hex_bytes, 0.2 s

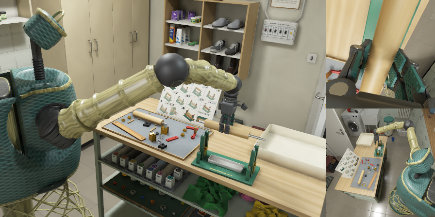R 342 690 1313, 0 100 0, -50 0 -86, 43. Base. Camera 908, 2 41 91, 100 -4 0

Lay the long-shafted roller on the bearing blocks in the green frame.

8F6874852800800800B2E800800800
